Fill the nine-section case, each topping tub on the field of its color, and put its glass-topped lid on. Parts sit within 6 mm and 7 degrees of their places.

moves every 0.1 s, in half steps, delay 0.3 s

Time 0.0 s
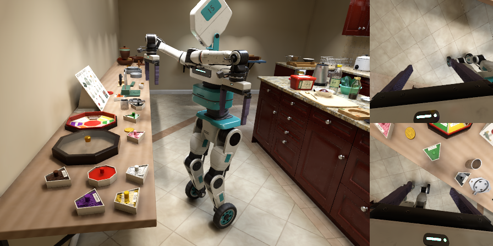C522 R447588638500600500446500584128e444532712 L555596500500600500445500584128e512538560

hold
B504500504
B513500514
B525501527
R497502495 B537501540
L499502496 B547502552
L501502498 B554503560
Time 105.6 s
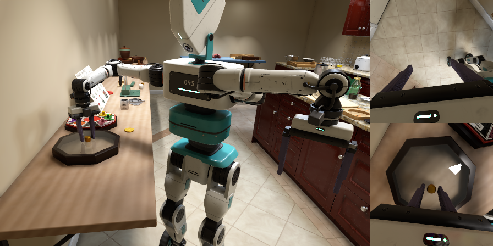C522 R385635513500600500574500567033e403559585 L586596385500600500416500554128e522537422

hold
R498502499499500502490
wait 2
R500480500
R500454500
R498420501
R498400506
R493418523500500500500
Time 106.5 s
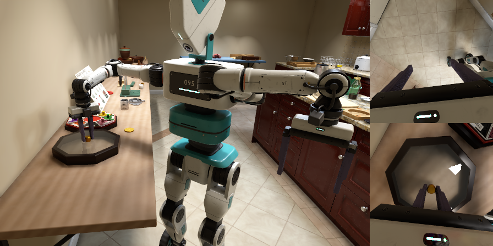C522 R385634513500600500574500567029e403559586 L586596385500600500416500554128e522537422

R487450544500498500500
R478478569e535506545 Le500498500
R476492585500498500500e545510555
R473498592500496500500e549508554
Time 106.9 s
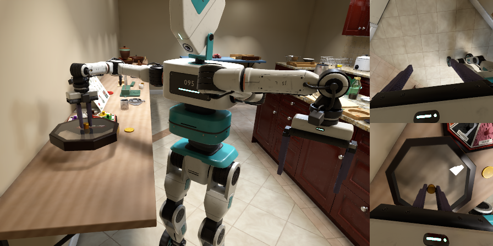C522 R384617515500600500574500567029e404558587 L586596385500600500416500554128e521537422

R472498596502496501500e550508550
R470496596502498501500
R470496596502498501500
R472496596502498501500
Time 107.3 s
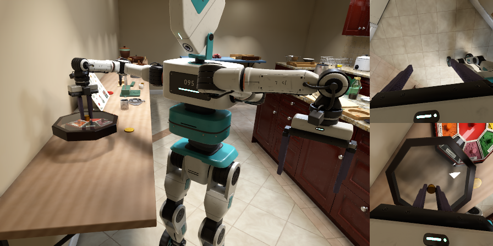C522 R379614533500600499572500570029e413559599 L586596385500600500416500554128e521536422

R472496596500496500500
R473496594
R473496594502498501500
R471496594501496502500
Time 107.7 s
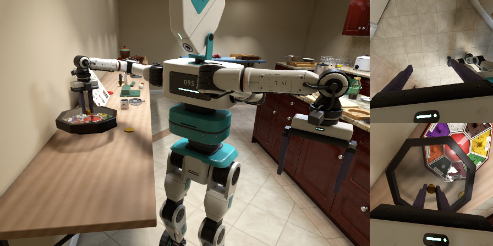C522 R372614554500600500570500572029e424560607 L586596385500600500416500554128e522536422

R471496594501496502500
R474504588
R478512575502498501500
R484516554
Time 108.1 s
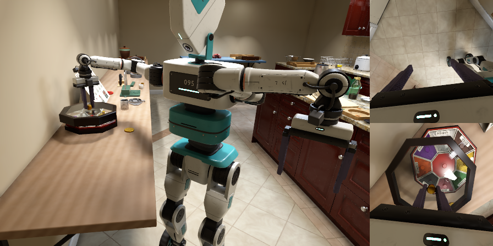C522 R365614578500600499567501575029e431559612 L586596385500600500416500554128e522536422

R491518533
R496512515
R498504506
R500498500
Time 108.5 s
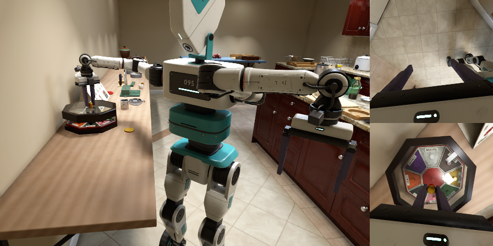C522 R360617592500600500565500576029e432558613 L586596385500600500416500554128e522536422

hold
hold
hold
hold
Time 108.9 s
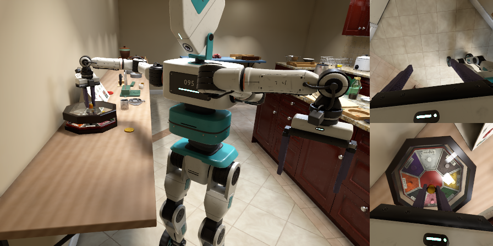C522 R360620594500600500566500575029e433558613 L586596385500600500416500554128e521536422

hold
R501508498
R501522498
R502528501500498500500
R502526501
R500520500
R501520498500500500527
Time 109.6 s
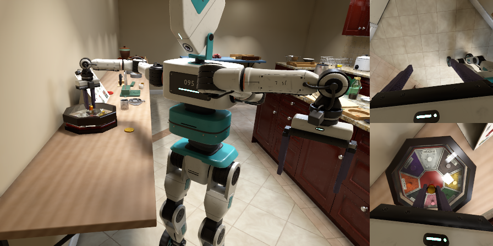C522 R360623594500600500566500575029e433559613 L586596385500600500416500554128e521536422

R502514499
R500504500
R500500500
hold
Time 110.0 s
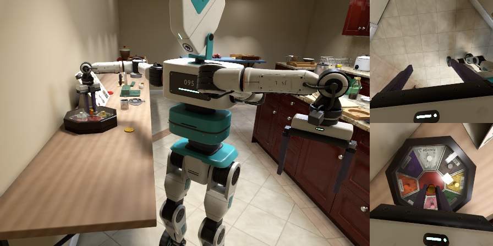C522 R360629594500600500565500576029e433559613 L586596385500600500416500554128e521536422

hold
hold
hold
hold
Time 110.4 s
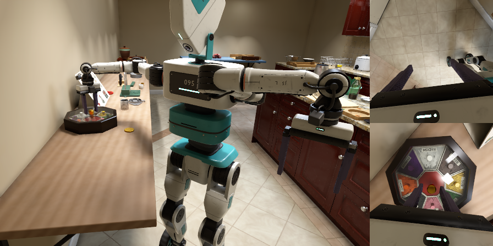C522 R360629594500600500565500576056e433559613 L586596385500600500416500554128e521536422

R500478500
R501452498e498496499
R507422492e498492499 Le500500500
R512404479
R526412453e501462498
R539434430e506448500
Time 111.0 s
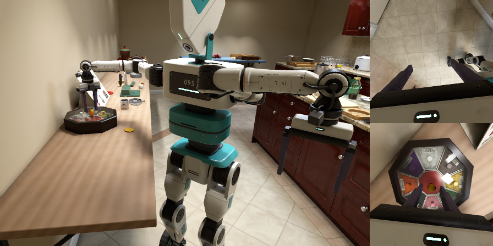C522 R360624594500600500565500576056e433559613 L586596385500600500416500554128e521536422

R550464413
R555488403
R553500405
R548502412
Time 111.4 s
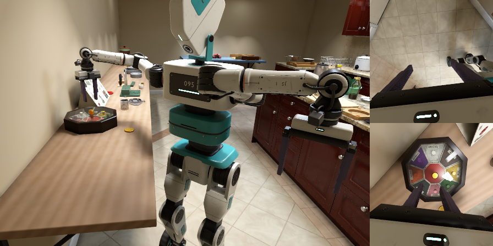C522 R365606585500600501565500576056e434552613 L586596385500600500416500554128e522537422

R539502430
R529502450
R516502473
R505500489
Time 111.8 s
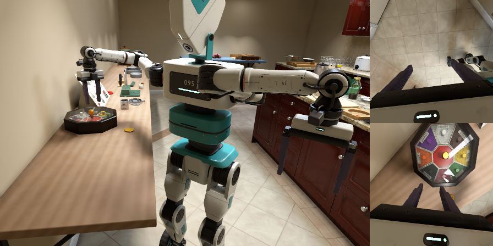C522 R377604565499600501565500576056e433549613 L586596385500600500416500554128e521537422

R501500496
R501500498
hold
hold
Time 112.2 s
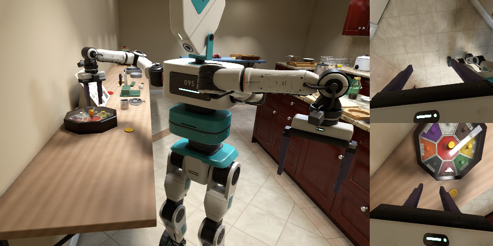C522 R381604558500600501565500576056e431549612 L586596385500600500416500554128e521537422

hold
hold
hold
hold
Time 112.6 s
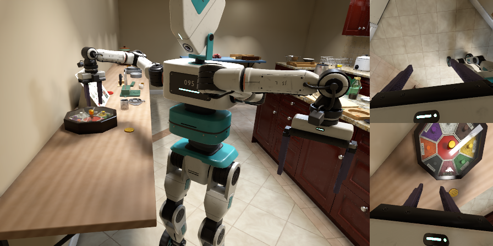C522 R381604557500600500565500576056e431549612 L586596385500600500416500554128e521537422

hold
hold
hold
hold
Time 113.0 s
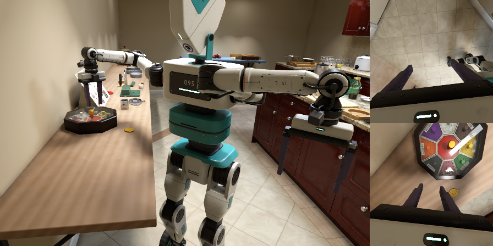C522 R381604557500600500565500576056e431549612 L586596385500600500416500554128e521537422

done
